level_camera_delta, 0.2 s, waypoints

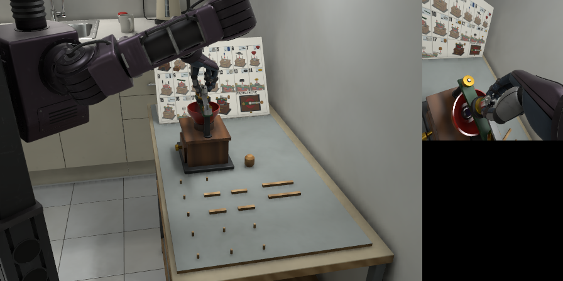R -23 419 1127, -1 100 -1, 77 1 63, 19, tips 13 22 104, 20 54 105, 5 54 105, -8 34 50, -18 33 45. Base. Camera 656, 0 46 89, 100 0 0

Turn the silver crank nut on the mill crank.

R500498500499561499485t502516496i498491497m500492497r500500498l500501498 B500500500
